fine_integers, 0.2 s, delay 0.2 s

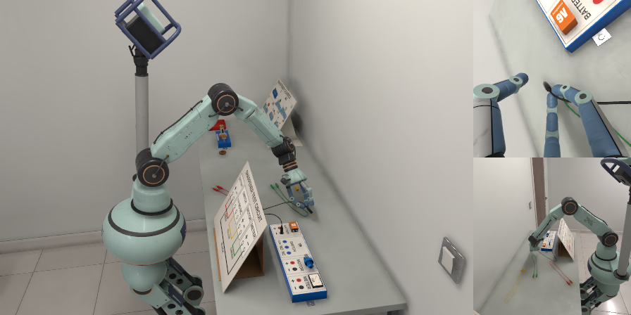R 566 -60 67, 24 -59 -77, -29 72 -63, 29, tips 0 -51 147, 7 4 147, -7 4 147. Base. Camera 150 -1453 1054, 9 88 -47, 99 -13 -4
56640,-5990,6706,-5487,27894,-9942,2936,0,-5081,14650,743,442,14682,-744,431,14666,0,0,0

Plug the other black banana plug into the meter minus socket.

56659,-6068,6697,-5842,27057,-9462,2844,0,-5081,14655,667,385,14607,-750,439,14657,-6,-11,1
